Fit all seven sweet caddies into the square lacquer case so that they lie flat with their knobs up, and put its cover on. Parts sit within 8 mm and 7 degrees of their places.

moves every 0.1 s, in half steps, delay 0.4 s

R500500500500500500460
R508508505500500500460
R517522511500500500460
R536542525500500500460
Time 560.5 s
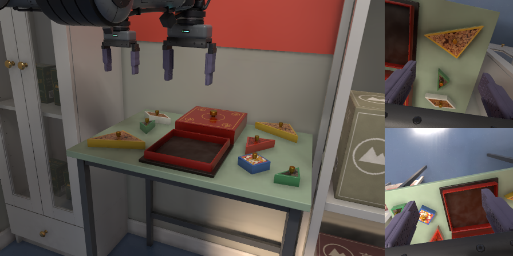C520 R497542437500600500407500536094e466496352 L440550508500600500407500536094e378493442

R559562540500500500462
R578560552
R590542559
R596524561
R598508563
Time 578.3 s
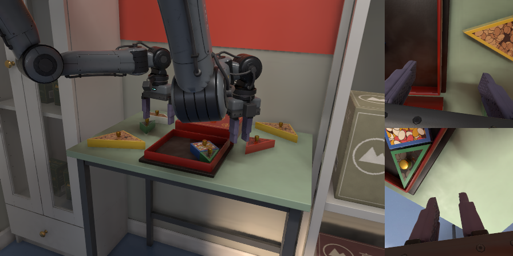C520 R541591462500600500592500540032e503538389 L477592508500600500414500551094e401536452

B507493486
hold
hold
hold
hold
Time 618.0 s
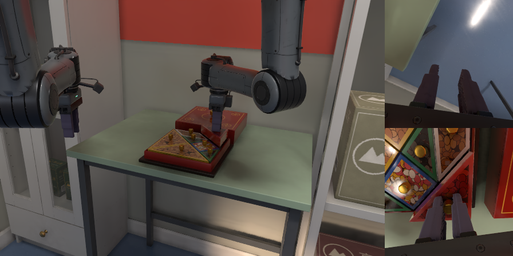C520 R522597502500600500523500597015e547541420 L410591466500600500500500400031e428539378

R500524500
R500518500
R500512500
R500508500500500500516
hold
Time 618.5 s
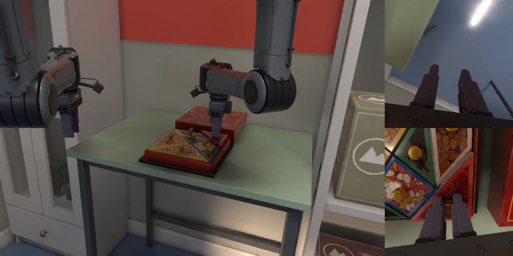C520 R522603502500600500524500597015e542541419 L410591466500600500500500400031e428539378

hold
hold
hold
hold
R500496500
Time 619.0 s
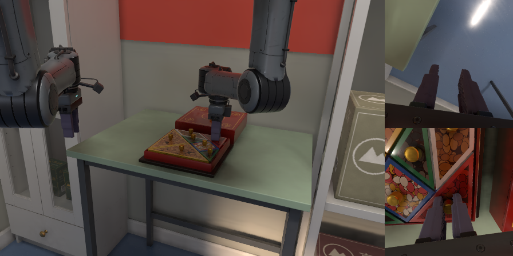C520 R522605502500600500524500597015e538541418 L410591466500600500500500400031e428539378

R500484500
R500470502500498500500
R501454512500494500500
R502444526500488500500
R500456554500476500500
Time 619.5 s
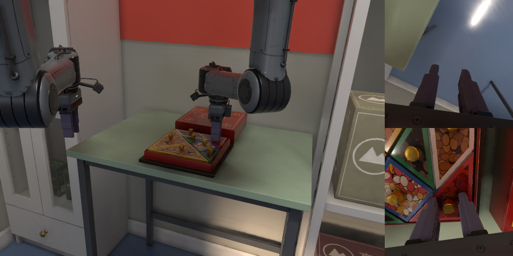C520 R522604502500600500524500597031e538541418 L410591466500600500500500400031e428539378

R500478582500462500523
R499492602500446500500
R500498612500434500500
R501498618500428500500
R503498619500428500500
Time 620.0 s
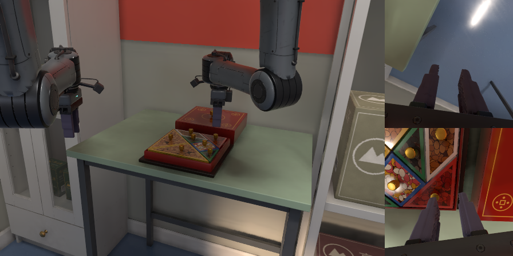C520 R523593511500600501509499600031e547541426 L411591466500600500500500400031e428539378

R502500608500438500500
R501500596502450500500
R501500568502466500500
R503500542502480500500
R501500518
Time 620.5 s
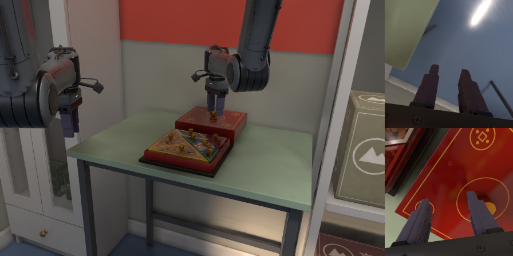C520 R523593542500600499449501586054e535537451 L410591466500600500500500400031e428539377

R500500504502498500500
hold
R502500500500500500500
hold
R500502500
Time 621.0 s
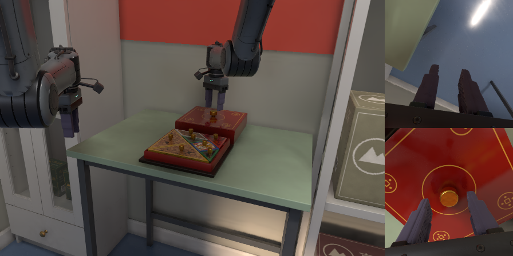C520 R524593555500600500431500572054e531530466 L410591466500600500500500400031e428539377

R500514500
R500526500
R498530500
R498528500500500500486
R500522500
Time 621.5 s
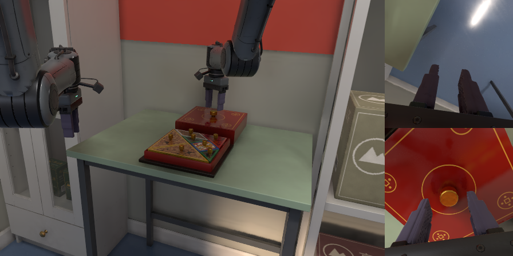C520 R524594555500600500431500572054e531530466 L410591466500600500500500400031e428539378

R500516500500500500460
R500508500500500500460
R500502500500500500460
R500500500500500500460
R500500500500500500469
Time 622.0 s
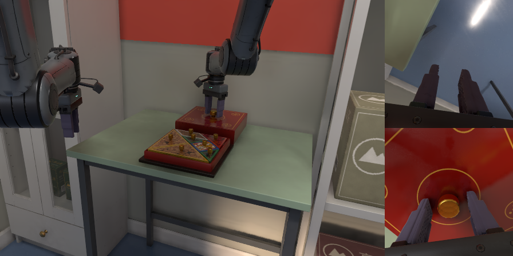C520 R524600555500600500431500572054e530529467 L410591466500600500500500400031e428539378

hold
R500498500
R500482500
R500462500
R500438500
R497424490
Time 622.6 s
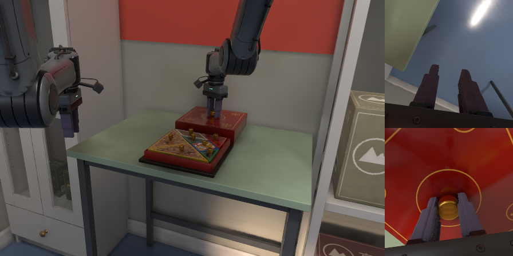C520 R524601555500600500431500572029e530529467 L410591466500600500500500400031e428539378

R486436467
R476460438
R467482409
R460496391
R457500381
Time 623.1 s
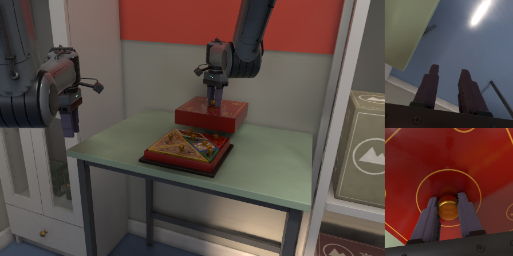C520 R522586552500600500431500572029e533532462 L411590466500600500500500400031e428539378

R457500379
R457500381
R456500383
R458500387
R463500397
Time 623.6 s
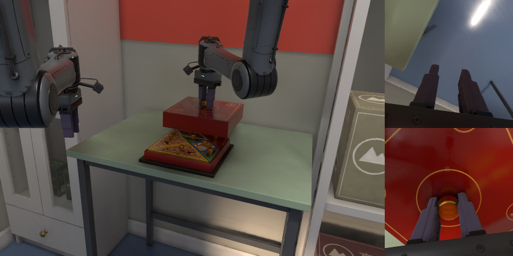C520 R512583526500600500431500572029e538539444 L410591466500600500500500400031e428539378

R473502426
R483504457
R491502481
hold
hold
